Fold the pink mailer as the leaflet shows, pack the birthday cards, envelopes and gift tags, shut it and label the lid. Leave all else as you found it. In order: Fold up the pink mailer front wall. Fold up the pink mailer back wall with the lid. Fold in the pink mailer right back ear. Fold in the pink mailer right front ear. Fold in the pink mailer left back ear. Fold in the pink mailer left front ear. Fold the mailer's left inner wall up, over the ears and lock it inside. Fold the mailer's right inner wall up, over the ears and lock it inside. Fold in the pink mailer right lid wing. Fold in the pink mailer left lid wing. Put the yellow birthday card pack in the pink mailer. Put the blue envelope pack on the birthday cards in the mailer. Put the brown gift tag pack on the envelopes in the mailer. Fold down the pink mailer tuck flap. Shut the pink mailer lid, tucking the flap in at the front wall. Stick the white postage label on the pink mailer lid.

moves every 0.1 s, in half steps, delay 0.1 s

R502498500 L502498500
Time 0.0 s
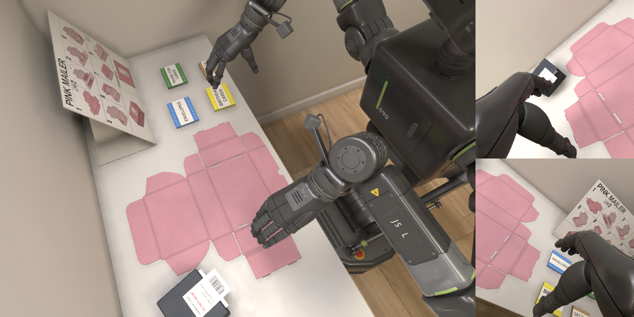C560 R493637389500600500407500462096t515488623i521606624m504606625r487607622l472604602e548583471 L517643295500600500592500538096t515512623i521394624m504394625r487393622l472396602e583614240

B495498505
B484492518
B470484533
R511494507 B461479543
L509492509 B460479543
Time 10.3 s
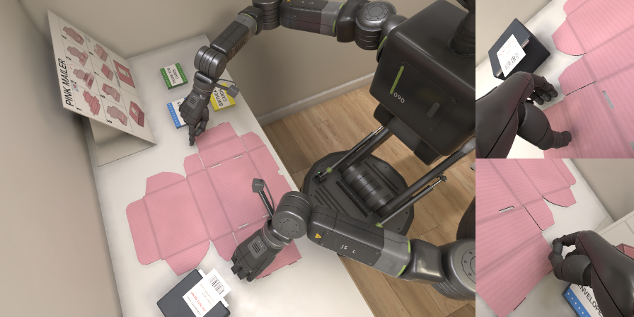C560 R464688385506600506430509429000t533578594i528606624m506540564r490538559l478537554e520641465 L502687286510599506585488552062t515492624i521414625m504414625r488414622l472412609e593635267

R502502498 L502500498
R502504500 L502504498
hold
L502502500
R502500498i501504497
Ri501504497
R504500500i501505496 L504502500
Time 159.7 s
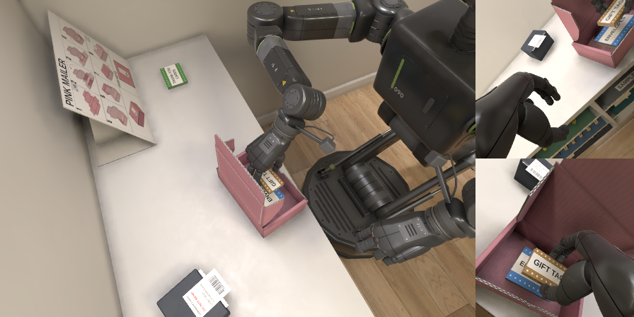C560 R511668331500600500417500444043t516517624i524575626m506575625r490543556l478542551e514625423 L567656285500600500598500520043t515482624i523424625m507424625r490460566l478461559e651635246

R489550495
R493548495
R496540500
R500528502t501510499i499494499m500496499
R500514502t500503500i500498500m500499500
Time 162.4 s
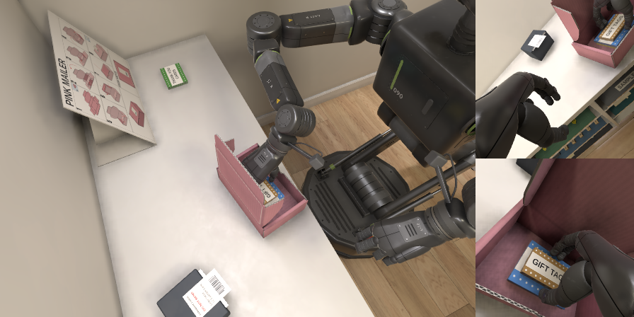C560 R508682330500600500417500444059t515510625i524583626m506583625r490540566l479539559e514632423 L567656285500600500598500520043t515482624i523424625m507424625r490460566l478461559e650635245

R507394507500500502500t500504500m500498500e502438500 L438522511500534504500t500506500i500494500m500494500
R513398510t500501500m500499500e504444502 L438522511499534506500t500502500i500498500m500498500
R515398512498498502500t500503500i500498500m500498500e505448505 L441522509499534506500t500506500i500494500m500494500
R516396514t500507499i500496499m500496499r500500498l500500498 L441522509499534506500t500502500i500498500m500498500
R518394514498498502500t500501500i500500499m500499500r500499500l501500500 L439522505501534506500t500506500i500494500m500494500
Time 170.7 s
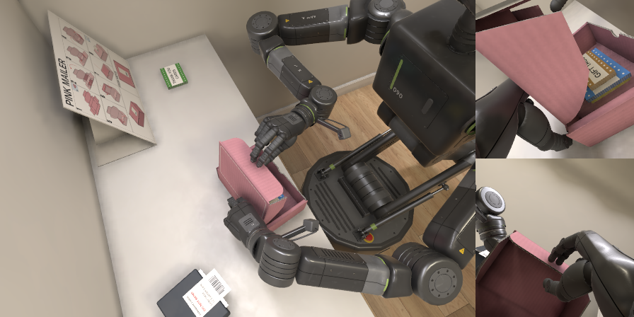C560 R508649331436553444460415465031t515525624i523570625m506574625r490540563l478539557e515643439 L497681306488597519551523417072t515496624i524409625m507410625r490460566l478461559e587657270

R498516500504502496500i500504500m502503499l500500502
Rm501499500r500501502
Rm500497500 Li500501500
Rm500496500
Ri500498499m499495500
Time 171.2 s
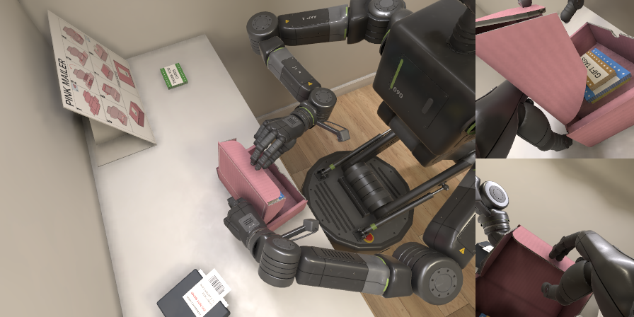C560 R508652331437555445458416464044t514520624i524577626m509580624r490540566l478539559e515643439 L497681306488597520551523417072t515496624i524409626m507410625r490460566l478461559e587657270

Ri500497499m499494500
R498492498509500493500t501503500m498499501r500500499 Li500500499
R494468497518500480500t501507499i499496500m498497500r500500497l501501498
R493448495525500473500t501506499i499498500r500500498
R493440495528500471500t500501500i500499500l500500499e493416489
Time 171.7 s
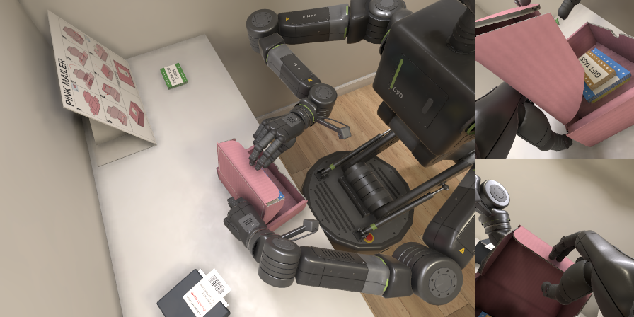C560 R508648331442564450451424458037t515524624i524574625m507578625r490541565l479539558e514635438 L497681305488597520551523417071t515496624i523410625m507410625r490460566l478461559e587657270

R495440491528500471500t500493501i500503501m500500501r500500501l500500502e498416482 Li501500500
R495440489528500469500t500492501i500504501r500500502l500500502e503422474
R495440487526500469500i500504500e505428472
R491442487526500471500t500497500
R484444484526500471500i500501500
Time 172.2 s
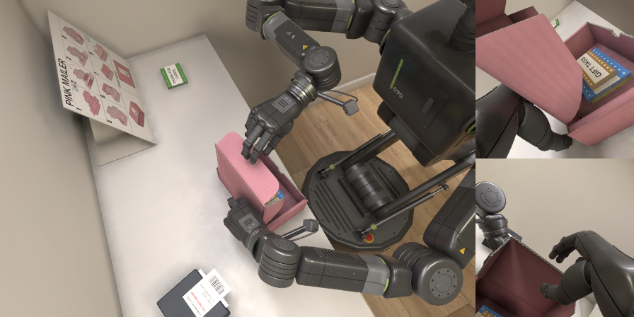C560 R506635329461586466435449444044t515518624i523576626m506577626r490541566l479539559e514618433 L497681306488597520551523417071t515496624i524410625m507410625r490460566l478461559e587657270

R476452479526500471500 Li500500501
R467468474523500475500t500501500i500499500m500499500
R457484469518500480500
R463498473512500485500i500499500
R481500488
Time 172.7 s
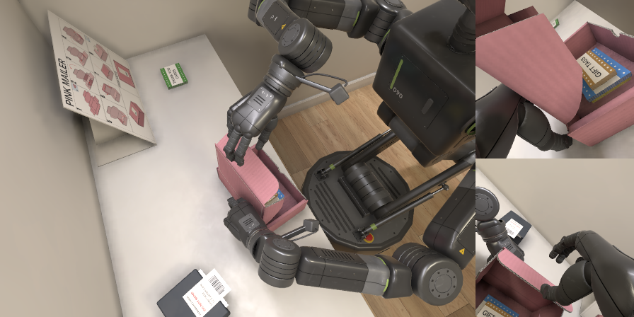C560 R499625323484598486426479436044t515517624i524577625m506576626r490541566l479539560e517607421 L497681305488597520551523417072t515496624i524409626m507410625r490460566l478461559e587657270

hold
R502498504
R502498504500500500500
Li500500499
hold
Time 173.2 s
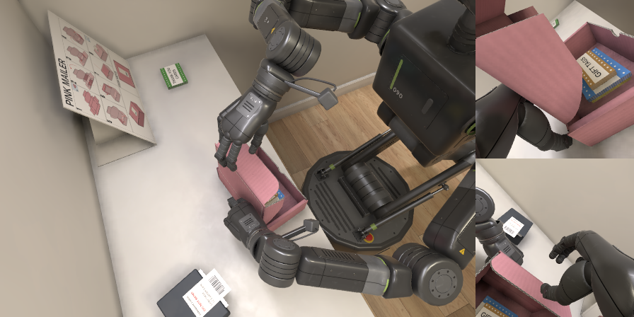C560 R497625322487598488426483435044t515518624i523576626m506576626r490541566l479539560e517607418 L497681305488597519551523417071t515496624i524410626m507410625r490460566l478461559e588657270

R500512500502500500500
R498534498502498498500
R502546502505498495500i500499500m500499500
R513546512505498495500e495516507
R524542517505498495500t500501500
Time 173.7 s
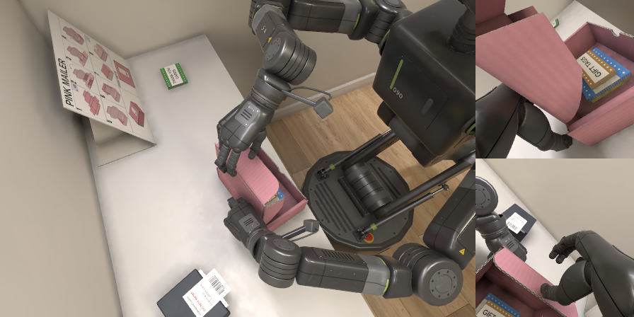C560 R497632321489599490426485434043t515518624i523576626m506576625r490541566l479539560e516610418 L497681305488597520551523417071t515496624i524410625m507410625r490460566l478461559e588657270

R532542522505500495500
R533546524t500502500i500498500m500498500
R531550524500502502500t500501500i500499500m500499500
R529552524495502505500t500502500i500498500m500498500
R529554524491502509500t500499500m500499500
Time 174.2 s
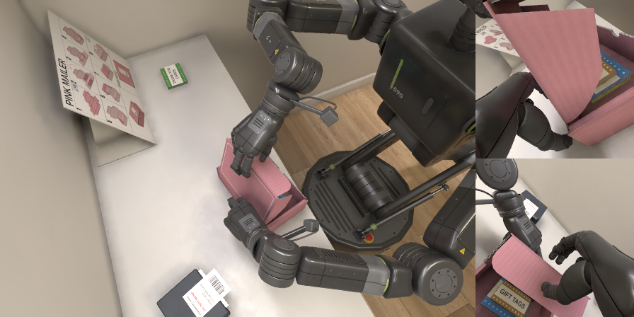C560 R504643326492599493426489434039t515521624i523574626m506574625r490541566l479539560e515615423 L497681305488597520551523417071t515496624i524410625m507410625r490460566l478461559e588657270

R529554524486502512500t500498501i501500500m500501500
R529556524486502516500i500501500m500501500
R528554521484500520500e496538530
R526550519479500524500e499542528
R522546517479500522500e499546524
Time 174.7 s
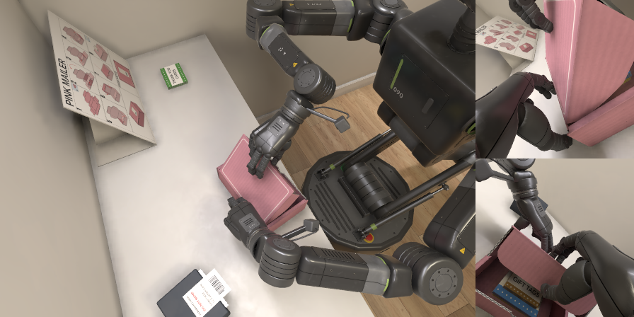C560 R512658332477595481428470437043t515517625i524575626m506574625r490541566l479539560e514626432 L497681306488597520551523417071t515496624i524410625m507410625r490460566l478461559e587657270

R518540514484500518500t500502499i500499500e502544514
R515538512491500509500i500499500m500501500e501534512 Li500499501
R509532507500500500500t500504499
R504528502509500489500t500503499i500502500m500503500
R498518500516500482500i500503500m500503500
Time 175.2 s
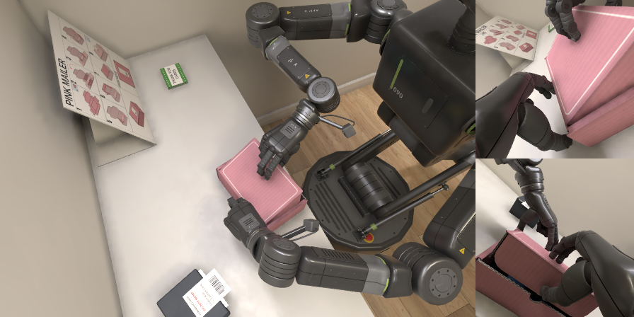C560 R516667335468591472432458441047t515514625i524575626m506576625r490541566l479539560e514633435 L497681306488597520551523417072t515496624i524409626m507410625r490460566l478461559e587657270

R498510502521500478500t500501500i500507500m500506500
R497502506521500478500i500506500m500505500
R499498508521500478500t500496500i500508500m500507500
R501498510521500478500i500506499 Li501501499
R503502508521500478500t500494500i500506499m500505500
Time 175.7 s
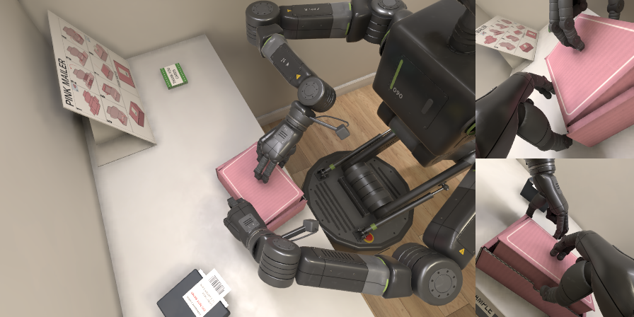C560 R516670336485598487426481435055t515514624i524583626m507585625r490541566l479539560e514630433 L497681305488597520551523417072t515496624i523409626m507410625r490460566l478461559e587657270

R507506509519500478500i500502500
R509512507516500482500t500497500i500500501m499501500e499490490
R507514505509500489500t500498500
R504512504i500498500m499497500
R502508504502502498500m500496501
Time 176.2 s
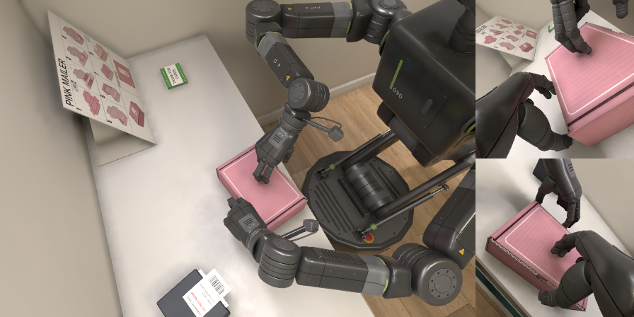C560 R518672338502600501425502434067t515508624i524588626m506591625r490541566l479539560e513627430 L497681305488597520551523417071t515496624i524410625m507410625r490460566l478461559e587657270

hold
Rm500496501 Li500499501
R502504502m500495500
Rm500494500 Le498488496
Le502472486
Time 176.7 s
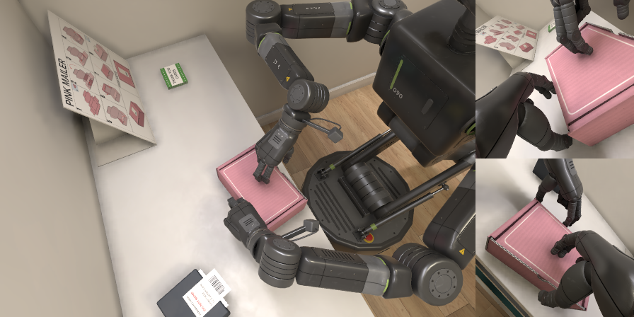C560 R518672338502600502424503435066t515507624i524586625m506590625r490541566l479539560e513627430 L497681305488597520551523417072t515496624i524409626m507410625r490460566l478461559e587657270

Rm500495501 Le504460480
Le504458480
Le502458484
Le500458486
Le499456488
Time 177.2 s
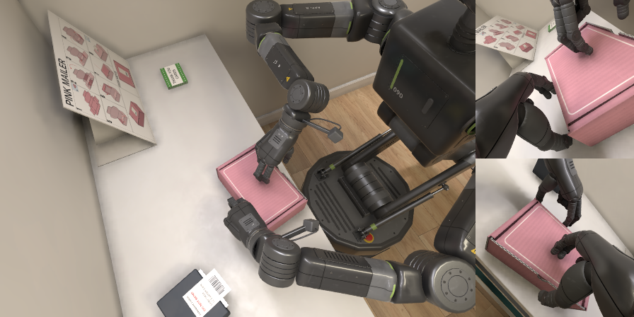C560 R518672338502600502424503435064t515507624i524586625m506587625r490541566l479539560e514627430 L497681306488597519551523417072t515496624i524409626m507410625r490460566l478461559e589647265

Le499458492
Le499458494
Le498460496
Le498464498
Rm499497501
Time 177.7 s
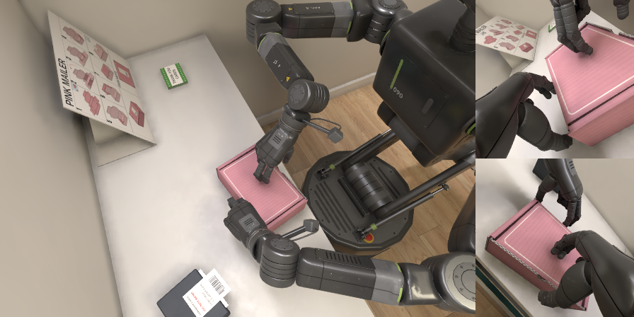C560 R518672338502600502424503435064t515507624i524586625m506586625r490541566l479539560e514627430 L497681305488597519551523417072t515496624i524409626m507410625r490460566l478461559e589634262

hold
hold
R500480504500498498500m500497500 L502472486500498500500
R497458506500496498500t500502500i500498500 L501446472500496500500t500499500m500501500
R489448507500488500500t500505500i500497500r500500499 L506438470502490504500i500502499
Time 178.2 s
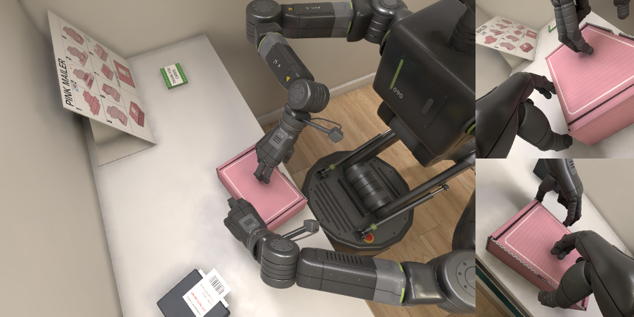C560 R518670339503600502425503434063t515507624i524586625m506584626r490541566l479539560e514625431 L497678303487597519552523418072t515496624i524409626m507410625r490460566l478461559e590631261

R483460510500482500500t501511500i500494500m500496499r500500497l500500498 L513452477501484508500t500498501i500500499m500502500
R474472513500476500500t500501500i500499500m500499500r499500500l500499500 L514464482503478510500i500498500m500501500e544480471
R468482516500470500500t500507499i500495500m500495499r499500500l500500499 L516470484505472513500t500493500i500501500m500503499r500500499
R464488518500466500500t499500500i500498500m500498500r500500502l500500501 L518478488504468515500t500500499i500504500m500502500r499500500
R462492518500466500500t500506500i500497500m500497500r501500500 L519480492504466515500t500498499i500505500m500504500
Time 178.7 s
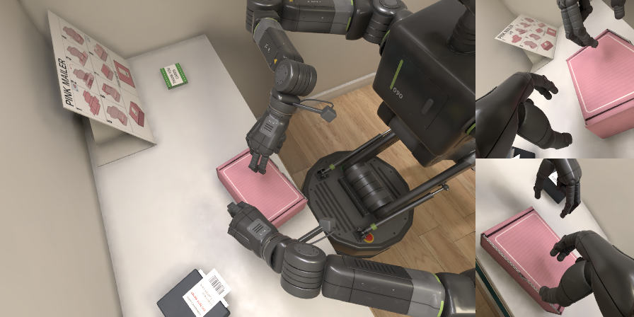C560 R511662342502600503440504420050t515515624i524580625m506580625r490540565l478539559e514624439 L499667297476595518565530430065t515492625i524410625m507412625r490460565l478461559e602626253

R461492520500464500500t500501500i500498500r500500501 L521480492504466515500i500501500m500501500r500500501
R463492520498464500500t500503500i500498500m500498500 L521482492504468515500t500493500i499503500m500503500r500500499l500499499
R468494516498468500500t501512498i499493499m500494499r500500498l501500498 L517484494504472515500t500497500i500503500r501500500l501500500
R472496515500474500500t500502500i500496500m500496500r500500501l501500500e503502510 L515486496505474513500t500497500i500502500e527450497
R476494513500476502500t500506500i500496500m500497500r500500499l500500499 L513488495503478510500i500502500m500501500r500500501e518450502
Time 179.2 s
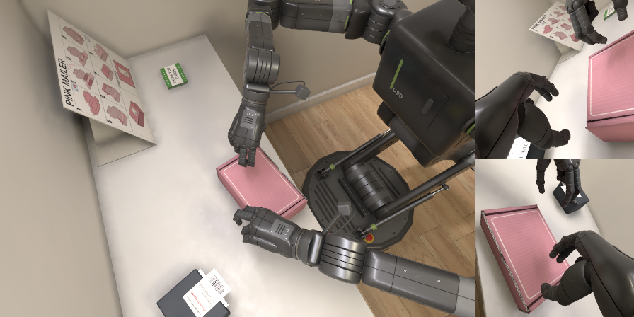C560 R503661346502600503466504406041t515521624i523576625m506576625r490540566l479539559e515627444 L503663295460591513576541450058t515488624i523415625m507416625r490460565l478461559e613620249

R478494512500478502500t499498501m500498501r500500501l500500501 L512488497503480508500i500501500e516472500
R481496510500482500500t500504500i500498500m500498500 L512492501503482506500t500493500i500504500m500504500r499500499l500500499
R481496510500482500500t501513497i500493499m500493498r500500498l500500498 L510490499503482508500t500499500i500502500m500502500r499500500l500499500
R483496510500482500500t500501500i500497500m500497500r500500501l500500501 L509490495503482508500t500497500i500502500m500502500r500500499
R476494513500476500500t499500500i500500501m500499500r500500501l500500501 L509490491503478510500t500501500i500501500m500501500r500500501l500500501
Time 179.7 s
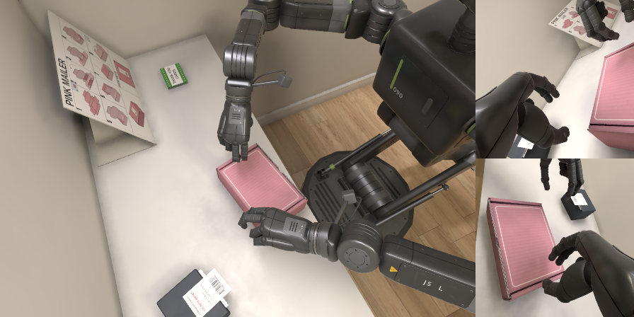C560 R496660348501600503484503401028t516528624i523571625m506571625r490540565l479539559e515627445 L506660294451587508580549465050t515484624i524418625m507419625r490460566l479461559e618618248

R468492516500470500500t500504500i500498500m500497500r500500499l501500499 L510490487504470515500t500499500
R464492518500466500500t500500501i500497500m500497501r500500501l501500500 L502496482504466517500t500492500i500504500m500504500r500500499l500500499
R461494520500464500500t500502500m500498500r499500500 L495504475504464517500t500497500r501500500l501500500
R461494520500464502500t500497501i500500501m500500501r500500501l500500501 L485512470506466517500t500497500i500505500m500505500r501500500
R464494518500464502500t500501500i500496500m500496500 L478522465506466517500i500501500m500501500r500500501
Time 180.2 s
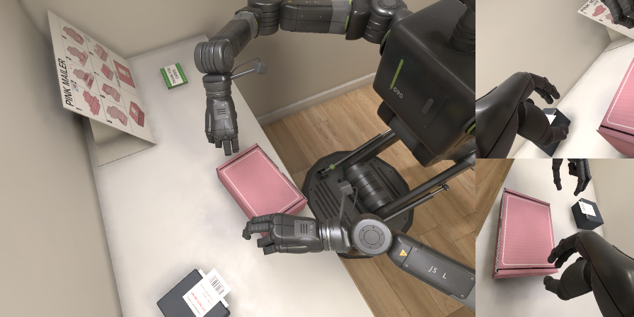C560 R488659352500600503511503401021t515530624i523567625m506567625r490540566l479539559e514629442 L506660289440580496580559489043t515480624i524422625m507422625r490460566l479461559e622634247

R476494513500474500500t500507498i500496499m500496499r500500499 L472528460504464517500t500493499i500503499m500503499r499500499l500500499
Rt500499500i500498500m500499500r500500501 L470530460504464517500t500498500i500504500m500504500r499500500l499500500e470550517
Rt500502500i500498500m500498500r499500500 L470530460504466517500t500498500i500504500m500505500
Rt501510497i499494498m500494498r500500498l500501498 L472528462502468516500t500500501i500503501
Rt500498501i500499500m501500500r501500500l500500501 L481518476503476510500t500499500i500501500m500501500l501500500
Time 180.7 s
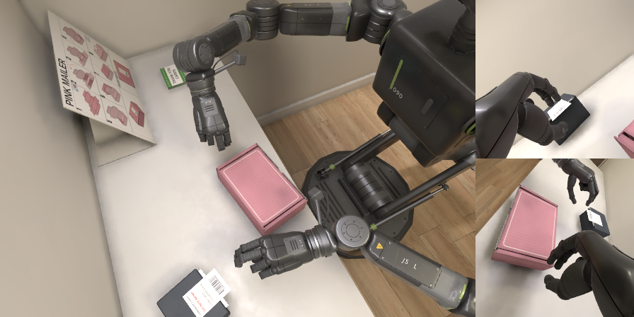C560 R482658355499600503529503404017t515532624i523564625m506564625r490540566l479539559e514629437 L498667278433571480569570517034t515477624i524427625m506428625r490460566l478461559e616648250

Rt500496502m500501501r500500501l500500501 L493506491t501491498i500504499m500503499r500500498l501500498
Rt499493502 L500498500t500499500i500502500m500501500r501500500l501500500
Lt500494499i500504499m500503499r500500499l500500499
Lt499504501i500500501m500499501r500500501l500500501
hold
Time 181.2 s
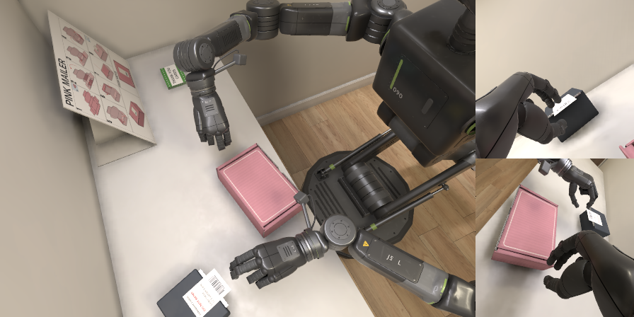C560 R482658355499600503529503404017t515531624i523562625m506562626r490540566l478539560e514629437 L496669274432568474564573525025t515472623i524432625m506431624r490460565l479461559e613652253

L494500497t500504501m500499501
L475504489
L462506483t500499500i500502500m500501500
L459506485m500502500
L463504486m500501500e470498513
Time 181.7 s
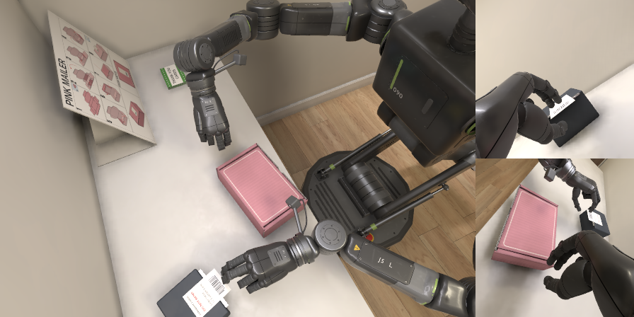C560 R482658355499600503529503404017t515531624i523562625m506562626r490540566l478539560e514629437 L490671271432569474564573525029t515475624i524431626m506431625r490460566l479461559e610653254

L467502488t500495499i500504499m500503499r500500499l500500499e473496511
L473498491t500499500i500502500m500501500r500500501l501500500
L486500496t500496499i500503499m500503499r500500499
Lt500501500i500499500m500500501r500500501l500500501
hold
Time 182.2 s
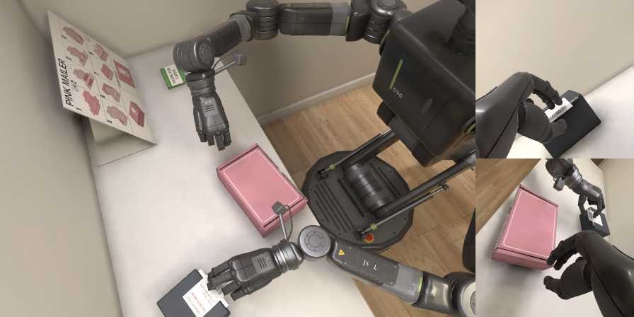C560 R482658355499600503529503404017t515531624i523562625m506562626r490540566l478539560e514629437 L482672269432569474564573525022t515472624i524435625m506434625r490460566l479461559e604653256

Lt500499501i500504501m500503501
Lt500497501m500506500
Li500506500m500506500
Lt500495500i500507499m500506499
Lt500495500i500507500m500506500
Lt500495500i500506500m500506500
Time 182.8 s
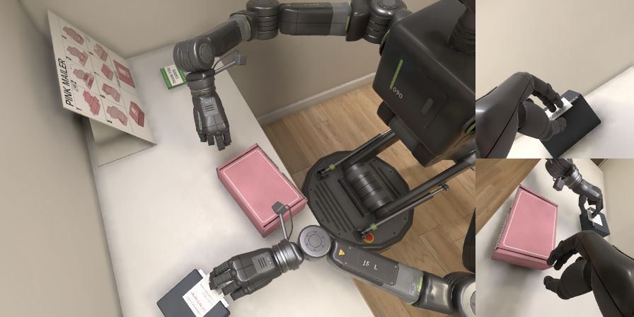C560 R482658355499600503529503404017t515531624i523562625m506562626r490540566l478539560e514629437 L483672269432569474564573525013t515469625i524441626m506440626r490460566l478461560e605653256

Lt500495500i500506500m500505500
Lt500494499i500502499m500501499
L500498500t500497499i499503499m500503499
R500498500 Lt500493498i499505498m499504498r500500499l501500499
Lt501492497i498506498m499505498r500500497l501500497
